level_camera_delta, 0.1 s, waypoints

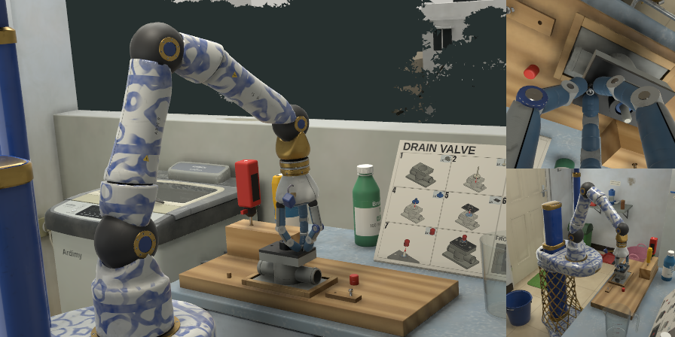R 67 486 1576, 4 100 0, -73 3 68, 8, tips 0 -13 147, 11 6 147, -10 6 147. Base. Camera 1491, -1 20 98, 100 7 0

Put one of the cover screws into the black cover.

R501496498500500500507t500496500i505503500m495503500 B500500500
